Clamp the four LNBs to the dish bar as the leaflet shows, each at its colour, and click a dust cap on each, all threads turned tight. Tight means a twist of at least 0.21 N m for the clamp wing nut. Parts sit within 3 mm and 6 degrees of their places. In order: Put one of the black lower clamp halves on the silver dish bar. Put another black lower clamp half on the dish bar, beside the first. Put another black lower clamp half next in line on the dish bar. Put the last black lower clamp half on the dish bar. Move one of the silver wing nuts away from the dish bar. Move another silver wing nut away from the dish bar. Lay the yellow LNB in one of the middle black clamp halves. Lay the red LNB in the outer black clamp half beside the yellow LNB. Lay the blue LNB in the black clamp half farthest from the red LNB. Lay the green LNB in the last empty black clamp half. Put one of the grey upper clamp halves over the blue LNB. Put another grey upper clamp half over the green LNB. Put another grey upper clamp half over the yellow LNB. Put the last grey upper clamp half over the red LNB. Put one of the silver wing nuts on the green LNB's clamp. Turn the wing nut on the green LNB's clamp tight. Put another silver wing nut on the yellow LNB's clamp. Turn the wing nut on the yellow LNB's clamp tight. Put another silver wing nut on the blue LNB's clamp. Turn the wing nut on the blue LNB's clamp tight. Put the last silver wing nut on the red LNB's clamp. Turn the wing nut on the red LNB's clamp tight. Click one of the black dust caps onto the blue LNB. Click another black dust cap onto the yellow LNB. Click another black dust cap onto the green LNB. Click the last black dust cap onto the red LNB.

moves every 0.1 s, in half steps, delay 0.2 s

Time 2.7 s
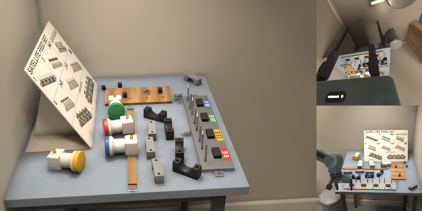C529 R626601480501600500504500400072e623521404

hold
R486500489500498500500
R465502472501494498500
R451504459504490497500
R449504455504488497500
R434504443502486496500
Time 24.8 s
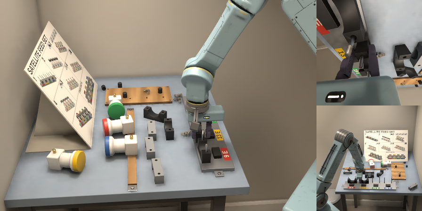C529 R527664496501600500400501494031e569545483

R500484500
R498462501
R493436504e536472493
R478426508500500500504
R443452523
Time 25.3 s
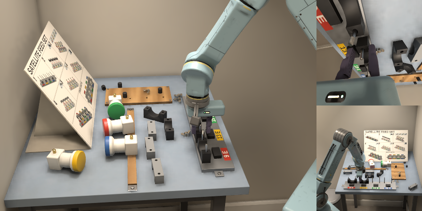C529 R527659496501600500400501494031e572543482

R411490535
R408526535
R427542529500502500500
R456544517
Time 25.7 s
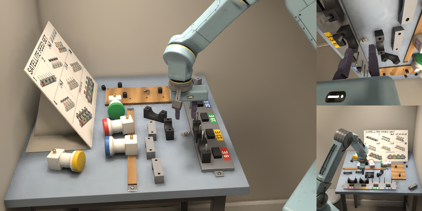C529 R513651502501600501400501494035e572543483

R484538506
R498520501
hold
hold
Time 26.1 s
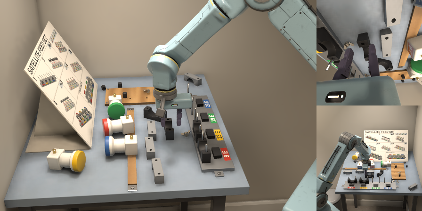C529 R505660505501600501400501495035e562553487

hold
R500520500
R502536499
R503536500
R504526502
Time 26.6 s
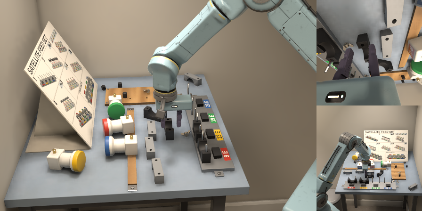C529 R505661505501600501400501495035e561554487

R503514500
hold
hold
R500500500500500500478
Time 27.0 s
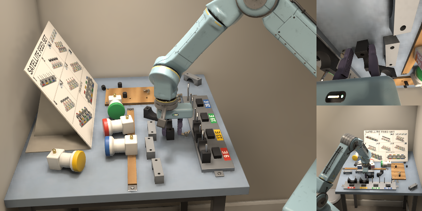C529 R505667505501600501400501495035e559557488

hold
hold
hold
hold
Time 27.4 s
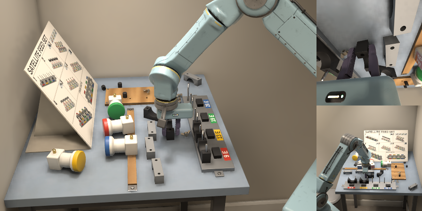C529 R506667505501600501400501495024e559557488

hold
hold
hold
R500482500
R501460502
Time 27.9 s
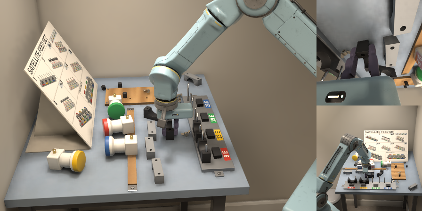C529 R506667505501600501400501495023e559557488

R508430506e536462495
R517412514
R542410533
R561426545
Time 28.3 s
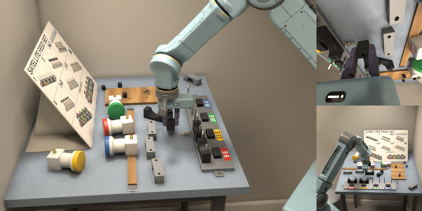C529 R507656506501600501400501495023e563552487

R575458556
R577488558
R554510543
R528518523
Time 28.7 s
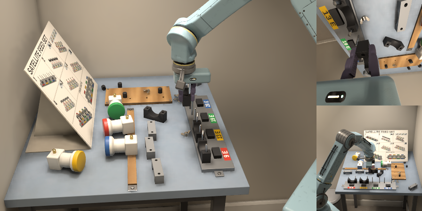C529 R521643516500600501400501495023e577542487

R509514508
hold
hold
hold
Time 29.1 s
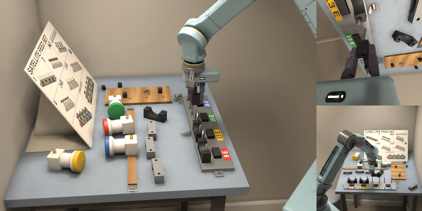C529 R526646521501600500400501495023e581542491

R500510500
R502520499
R500528500
R500532500
R500542500
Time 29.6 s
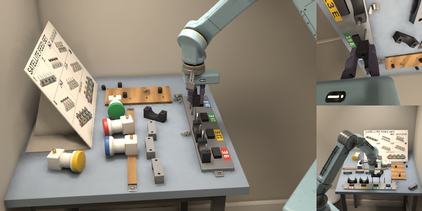C529 R527648521501600500400501495023e580543491

R500552500
R500548500
R500542500e487522519
R500530500
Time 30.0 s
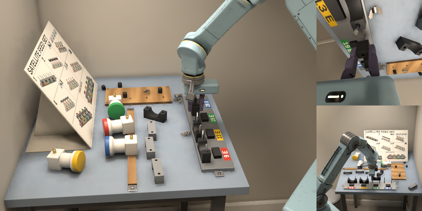C529 R526657521501600500400501495023e576547494

R500520500
R500508500
hold
hold
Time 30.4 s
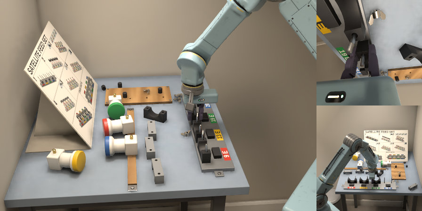C529 R526664521501600500400501495023e573551497

R500502500500500500510
R497502500500500500508
hold
hold
hold
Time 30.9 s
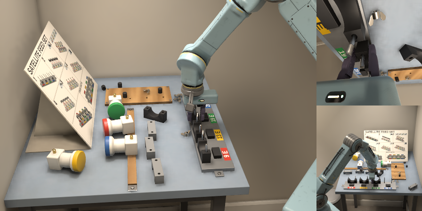C529 R526665521501600500400501495031e573551497

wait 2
R500484500
R498464501
R494438502500494500500
R485424505500482500504
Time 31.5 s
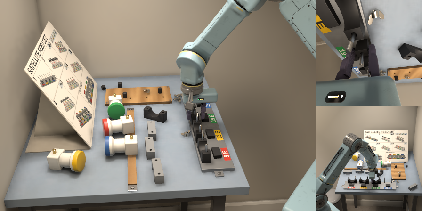C529 R526662521501600501400501495031e574550497

R461448510500452500500
R439484518500424500500
R427504523500412500500
R429508522500412500500
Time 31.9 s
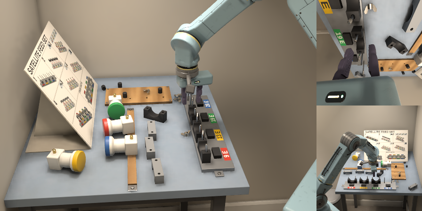C529 R522650522501600501403501476035e577546494

R436524518500420500500
R448542516500434500500
R470544508500462500500
R489536502501486502500
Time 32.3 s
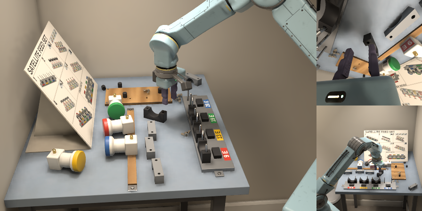C529 R505654527501600500442501419035e571557502

R498520501
hold
hold
hold
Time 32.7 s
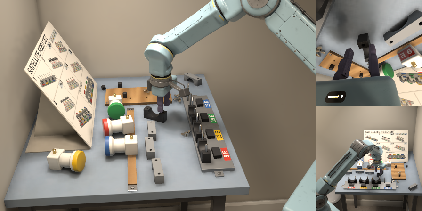C529 R502660528501600501452501412035e567564505

R500518500e499512511
R500536500
R501536502
R501526502
R501514502
